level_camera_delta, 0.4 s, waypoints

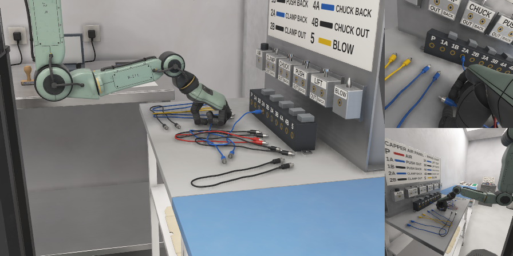R 58 479 1457, 0 97 25, 100 0 -2, 9, tips 22 36 128, 23 77 131, 8 52 89, -13 49 80. Base. Camera 477, 0 32 95, 100 1 0

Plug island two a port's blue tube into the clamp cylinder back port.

R500502500500500500492t500505500i501493500m500501499r500500500
